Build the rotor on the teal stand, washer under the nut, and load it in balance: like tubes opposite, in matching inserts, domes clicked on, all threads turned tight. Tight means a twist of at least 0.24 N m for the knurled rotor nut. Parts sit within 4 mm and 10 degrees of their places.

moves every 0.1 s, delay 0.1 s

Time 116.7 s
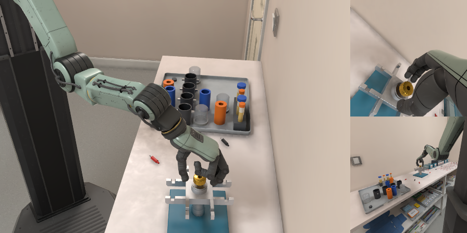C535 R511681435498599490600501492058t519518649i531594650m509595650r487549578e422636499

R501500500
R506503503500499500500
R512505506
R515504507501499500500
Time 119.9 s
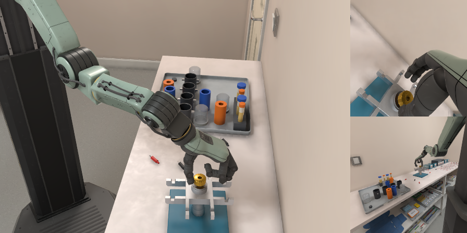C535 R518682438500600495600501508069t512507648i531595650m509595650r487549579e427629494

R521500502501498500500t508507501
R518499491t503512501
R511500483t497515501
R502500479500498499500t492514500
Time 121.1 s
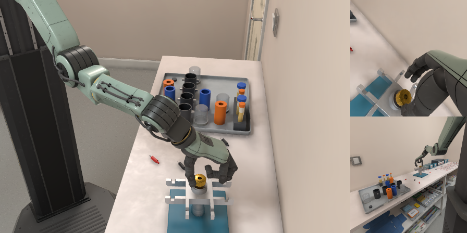C535 R517682438500600498599500514065t508510648i531595650m509595650r487549579e428627491

R520501511501498500500t511505501
R521500507501498500500t508512501
R517500506t502516500
R500499507501499499500t498514500
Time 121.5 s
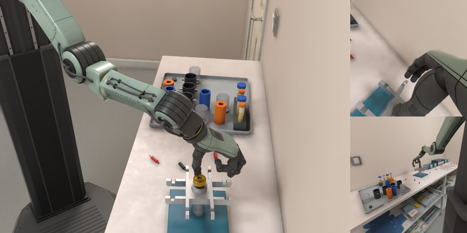C535 R525682443499600499599501516065t523510649i531595650m509595650r487549579e432625492

R480500509501498500500t498506500
R471500500t497501500
R471499489501499500500
R478501478
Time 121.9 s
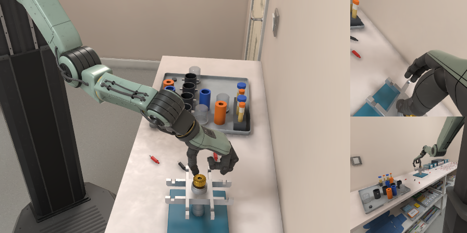C535 R515682443500600500598500518057t520518649i531595650m509595650r487549579e427630494

R487502472
R494501480t500499500
hold
hold
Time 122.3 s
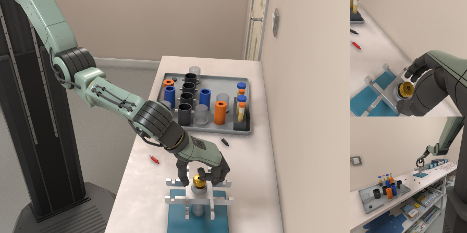C535 R512683435500600501598500518058t520518649i531595650m509595650r487549579e426627489

hold
hold
hold
R501501499
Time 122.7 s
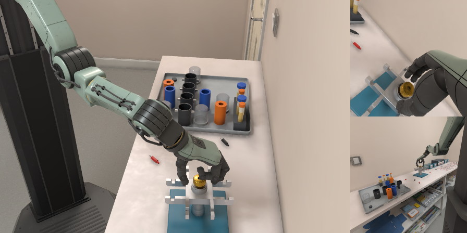C535 R512682436499600500598501518058t520518649i531595650m509595650r487549579e426627489

hold
R500500500
hold
hold
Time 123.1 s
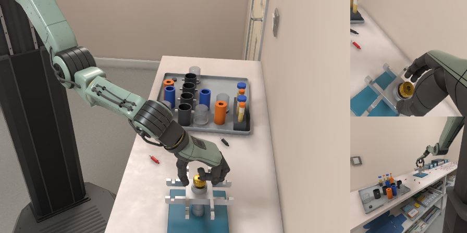C535 R512683435499600500598501518058t520518649i531595650m509595650r487549579e426627489

R504499504
R509499508
R512499510
R514499510
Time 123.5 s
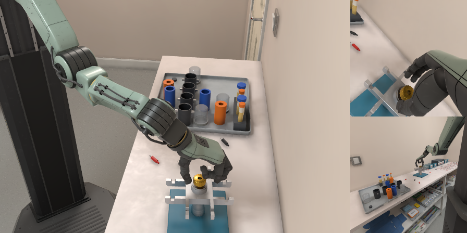C535 R515682438499600500598501518058t520517649i531595650m509595650r487549579e428626490

R516500510
R517500509500500499500t500504500
R519500504t499509500
R521499495t497511500
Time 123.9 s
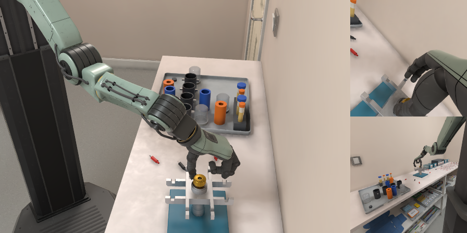C535 R521682442499600501598501518066t524510649i531595650m509595650r487549579e432624491

R516499485499499499500t494512500
R507499479t490510499
R496499477t486505499
R486501481t488497499
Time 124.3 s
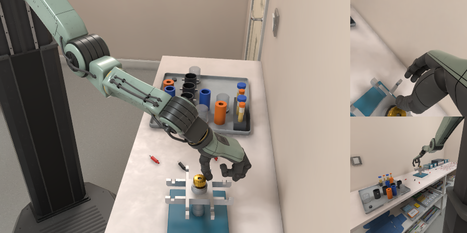C535 R526682436500600500598500518046t520529648i531595650m509595650r487549579e436615485

R479501490t493491500
R477501499t498488501
R478501504t502488501
R481501505t505490501
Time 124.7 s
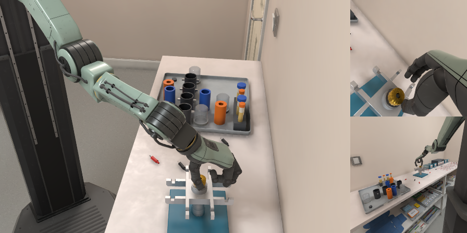C535 R517682433500600500598500519056t512519648i531595650m509595650r487549579e430622486

R485501504t505494501
R488501504t505500501
R492501502
R497501501t502503500
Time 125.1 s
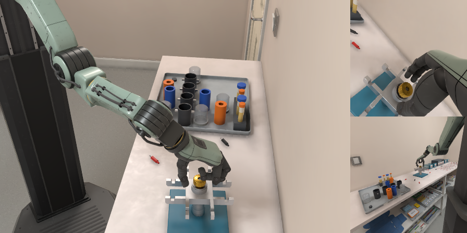C535 R512682435500600500598500519060t519516649i531595650m509595650r487549579e425627489

hold
hold
hold
hold
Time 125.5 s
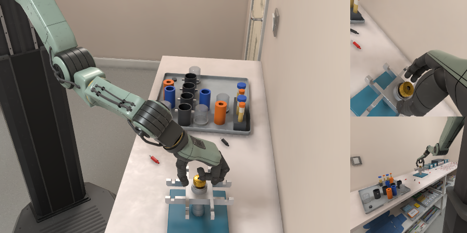C535 R512683435500600500598500519058t519517649i531595650m509595650r487549579e426627489

R499499500
hold
hold
hold
R505499504
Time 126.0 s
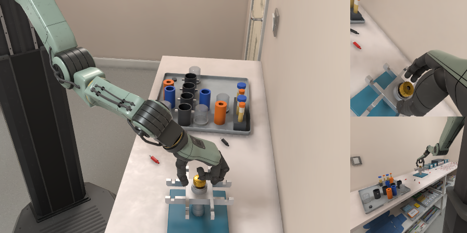C535 R511682435500600500598500519058t519517649i531595650m509595650r487549579e425627489

R510499508
R513499510
R514500510
R514500510
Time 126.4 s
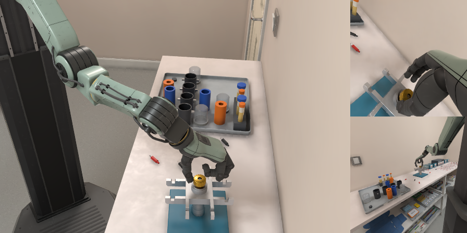C535 R516682439500600500598500519062t520514649i531595650m509595650r487549579e428627490

R513500509t500504500
R514500506t499508500
R517499503t499511500
R519499502t496511499
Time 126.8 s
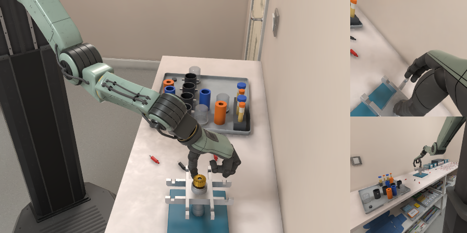C535 R521682442500600500598500518064t523511649i531595650m509595650r487549579e430626491

R516499503t494511499
R498500507
R480500510t500498500
R471500502t501495500
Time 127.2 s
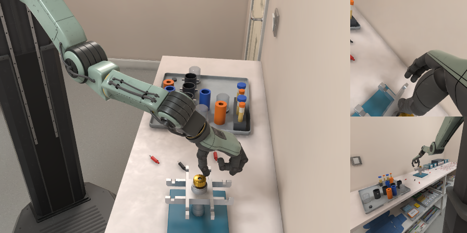C535 R524682444500600500598500519053t518523648i531595650m509595650r487549579e433624492

R471500490
R478501477
R486502471
R494501480
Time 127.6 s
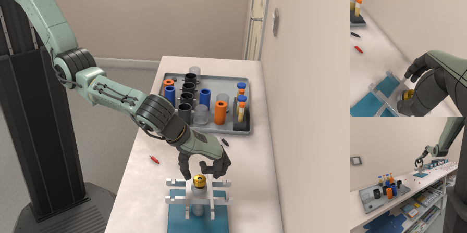C535 R513682439500600500598500519058t519518648i531595650m509595650r487549579e426630492

R498500494
hold
hold
hold
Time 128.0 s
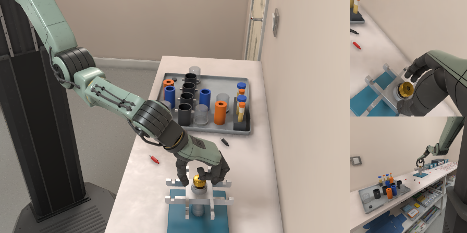C535 R512682436500600500598500519058t519518648i531595650m509595650r487549579e426627489

hold
R500501499
R500501499
hold
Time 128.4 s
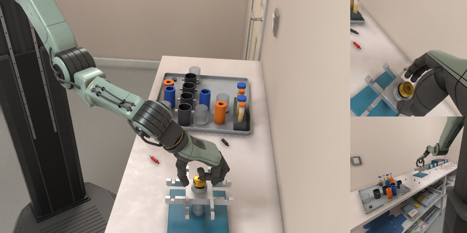C535 R512683435500600500598500519058t519518648i531595650m509595650r487549579e426627489

hold
hold
R505499504500501500500
R510499508
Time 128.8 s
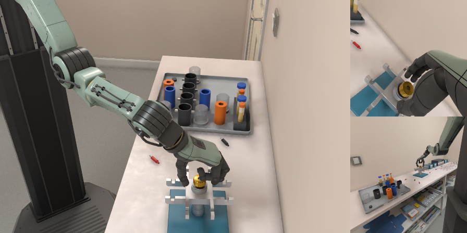C535 R512683435500600500598500518058t519518648i531595650m509595650r487549579e426627489

R513499510500502500500
R514499510
R514499510500501500500
R514500509500502499500
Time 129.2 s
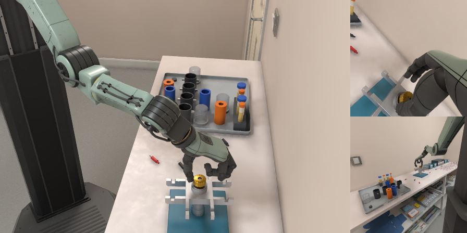C535 R518682440500600500599500516064t520511648i531595650m509595650r487549579e429627491

R515500505t500508500
R518500501500501500500t499511500
R519499499500501500500t497511500
R517499501499502499500t494511500
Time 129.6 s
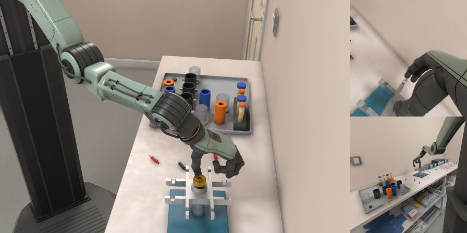C535 R523682442500600501599500513060t524516649i531595650m509595650r487549579e431625492

R500500507t494506500
R481500511500501500500t499498500
R471500503t501495500
R470499491500501500500
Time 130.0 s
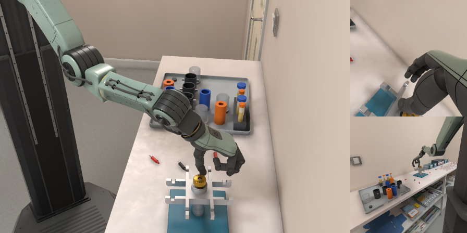C535 R521682445500600500599500511054t518521649i531595650m509595650r487549579e430628494

R476501479501501500500
R484503473t500499500
R492501481
hold
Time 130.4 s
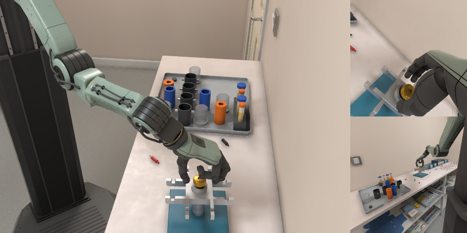C535 R512683435500600501599499510058t519518649i531595650m509595650r487549579e424629491

hold
R500499501
R501499500
R505500503
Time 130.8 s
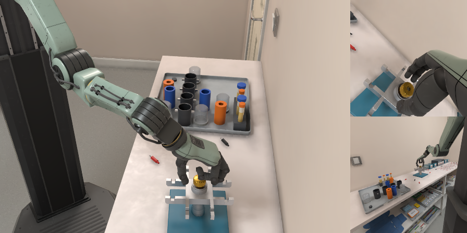C535 R512682436500600500599500510058t519518649i531595650m509595650r487549579e424629491

R510499507500499500500
R513499509
R515499510499499500500
R516500510499498500500
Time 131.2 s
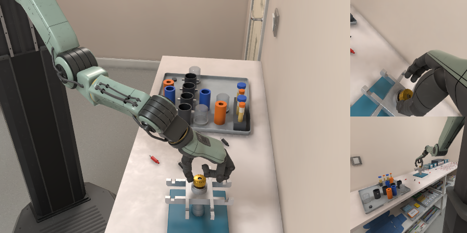C535 R517682439500600500599500511063t519513649i531595650m509595650r487549579e427628492

R517500509t501505500
R519500503t501510500
R521499497500498499500t499514500
R521499494t495514499
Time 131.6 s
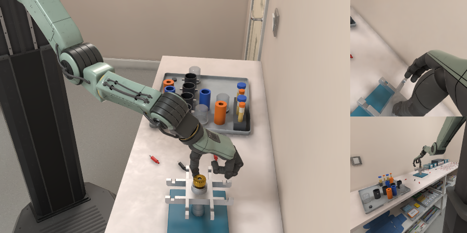C535 R524682441500600500599500513063t526512649i531595650m509595650r487549579e432624491

R518499495499498500500t492511499
R505500506500498500500t493505499
R491499517500498499500t499497500
R478500517t501495501
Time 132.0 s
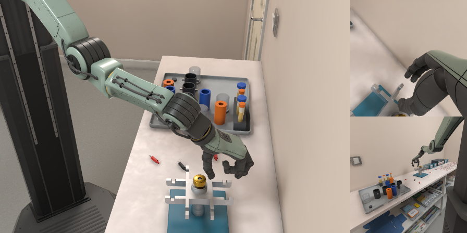C535 R528682442500600500599500516053t518523648i531595650m509595650r487549579e436620490

R472499508499499500500
R472501495500498500500
R476502485t500499500
R482501476
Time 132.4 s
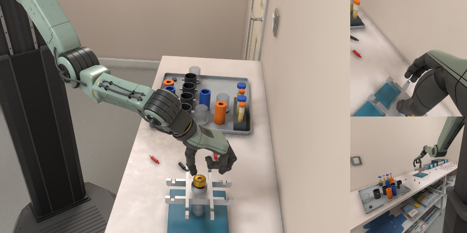C535 R516682444501600499598499518058t519518649i531595650m509595650r487549579e427630495

R488501474
R493500483
hold
hold
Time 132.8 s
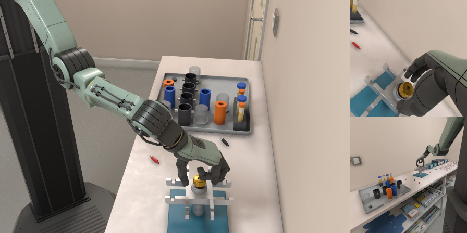C535 R512682435501600500598499518058t519517649i531595650m509595650r487549579e425628489

hold
hold
hold
R500499500
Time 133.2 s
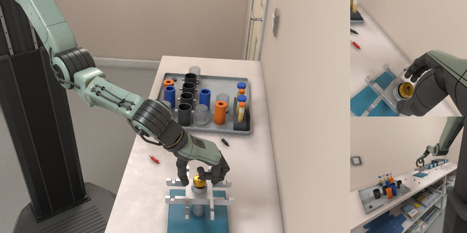C535 R512682436500600499598500518058t519517649i531595650m509595650r487549579e425628490

hold
hold
hold
Rt500504500i500496500m500496500
Rt500507500i500493500m500493500
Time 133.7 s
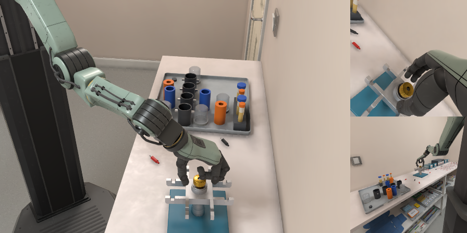C535 R512682436500600499598500518057t519518649i531594650m509594650r487549579e425628490

Rt500510500i500490500m500490500
Rt500511500i500489500m500490500
Rt500511500i500489500m500489500
Rt500511500m500489500
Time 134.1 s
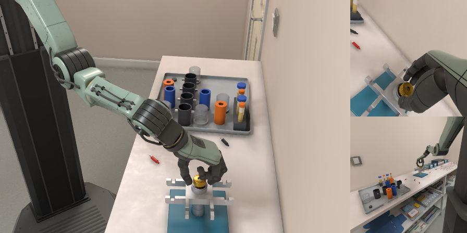C535 R512682436500600499598500518031t519530649i531580650m509581650r487549579e425628490

Rt500499500i500494500m500495500
Rt501507498i500496499m499497499
Rt502522493i499490496m499491495r500500497
Rt504536487i498485494m499485493
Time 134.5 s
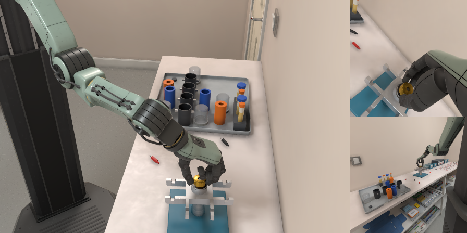C535 R512682436500600499598500518026t519532649i531576650m508578650r487549579e425628490

R499500500500506500500t504536487i497485495m499485493r500500496
R500500500500518500500t502527491i498489497m499488495r500500497
R500500499500526500500t502525492r500500497
R500500499499528500500t504529490i498487496m500485494r500500497
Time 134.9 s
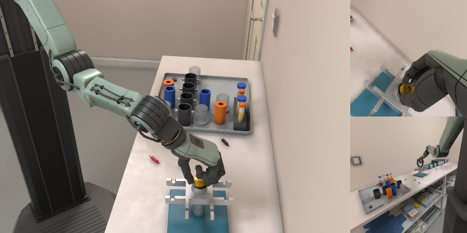C535 R511682436500600500600500495024t518534648i531576650m507579650r487549574e423633495

R500500499499524500500t506532488i497485495m500483493r500501497
R500500498500517500500t507536486i497484494m499481492r500501497
R500500498500512500500t508535486r500501497
R499500498499510500500r500501497
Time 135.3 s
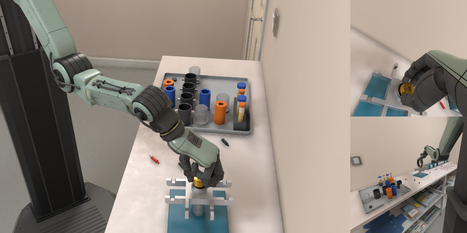C535 R512682436500600500595500470023t516534648i532575649m507579650r487550571e421637500

R500500498499509501500m500481492
R500500498500509501500t510534487r500501498
R500500498500514500500
R499500498500522500500
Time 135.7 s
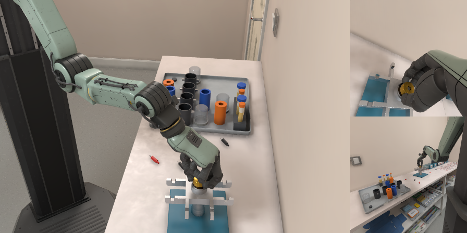C535 R512682436500600499590500456023t515535648i532575649m508579650r487551568e420639503

R499500498500523501500
R499500498499517501500t512535486i496484494
R499500498499512501500
R499500498500511500500
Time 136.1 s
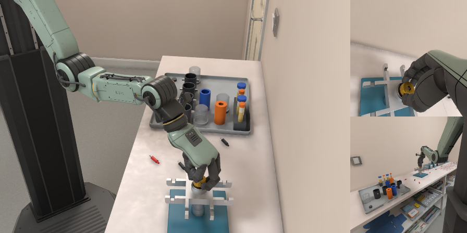C535 R512682436500600499574499433022t514535648i532575649m508579650r487551567e421641507

R499500498500510500500t514535486m499481491
R499500498500510501500
R500500499500497500500t516535486
hold
